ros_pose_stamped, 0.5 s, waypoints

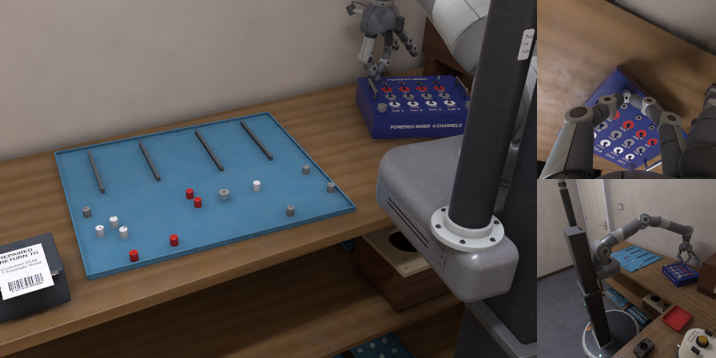R 778 -171 904, 2 -4 -100, 44 -90 4, 8, tips 0 -16 176, 30 125 157, 0 15 178, -30 124 157. Base. Camera -567 600 1549, 79 -28 -55, -33 -94 0
pose: {position: {x: 0.7785, y: -0.1714, z: 0.9045}, orientation: {x: 0.974, y: 0.226, z: 0.008, w: 0.020}}
gripper: {position: 0.0079}
thumb: {thumb_x: 0.0000, thumb_y: -0.0164, thumb_z: 0.1761}
index: {index_x: 0.0303, index_y: 0.1245, index_z: 0.1569}
middle: {middle_x: 0.0000, middle_y: 0.0148, middle_z: 0.1779}
ring: {ring_x: -0.0303, ring_y: 0.1244, ring_z: 0.1570}
base: {forward: 0.0000, left: 0.0000, turn_left: 0.000}

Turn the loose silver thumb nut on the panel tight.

pose: {position: {x: 0.7795, y: -0.1712, z: 0.8988}, orientation: {x: 0.953, y: -0.302, z: -0.005, w: 0.019}}
gripper: {position: 0.0085}
thumb: {thumb_x: 0.0000, thumb_y: -0.0166, thumb_z: 0.1757}
index: {index_x: 0.0303, index_y: 0.1246, index_z: 0.1568}
middle: {middle_x: 0.0000, middle_y: 0.0142, middle_z: 0.1784}
ring: {ring_x: -0.0303, ring_y: 0.1244, ring_z: 0.1569}
